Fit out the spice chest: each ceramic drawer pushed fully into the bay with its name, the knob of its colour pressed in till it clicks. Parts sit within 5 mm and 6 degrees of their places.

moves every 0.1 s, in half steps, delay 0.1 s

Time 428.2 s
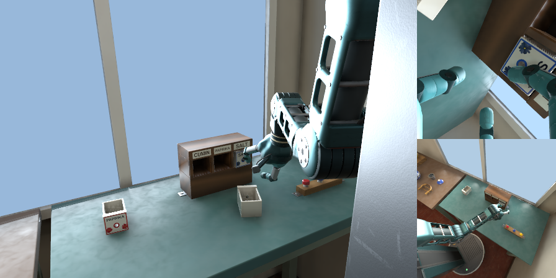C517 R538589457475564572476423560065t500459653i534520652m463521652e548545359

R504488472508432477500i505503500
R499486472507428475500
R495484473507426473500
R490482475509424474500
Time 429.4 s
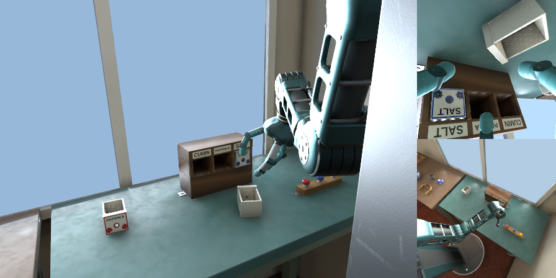C517 R531582441449585510426461445083t500450652i543525652m457525652e548544362

R476504489515430465500
R477506492515430465500
R477510492515432463500
R479514493513436464500
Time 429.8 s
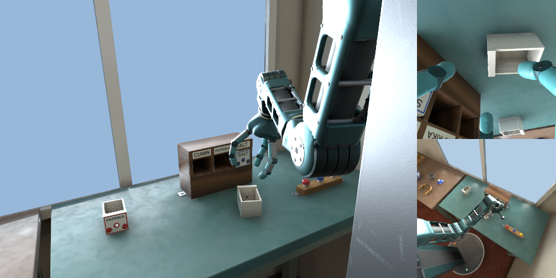C517 R527583438471596498457485411083t500450652i543525652m457525652e545544361

R483516494512442466500
R491516497509454474500
R496512499507468481500
R498506499503484491500
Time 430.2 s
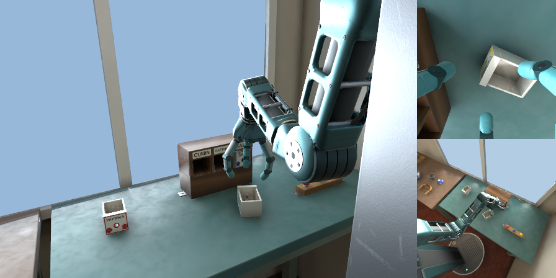C517 R524587437496600499496499400083t500450652i543525652m457525652e543545358

R500502500
hold
hold
R501520498
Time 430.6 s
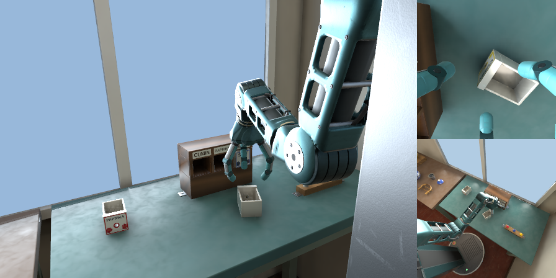C517 R524587437500600500503500400083t500450652i543525652m457525652e543545358

R499540496
R501548492
R500546489
R500544487
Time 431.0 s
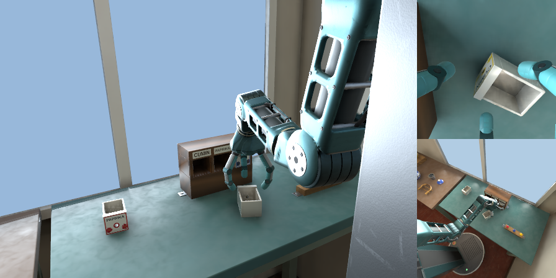C517 R524595436500600500503500400083t500450652i543525652m457525652e543545356

R499536485
R500520489500500500500
hold
hold
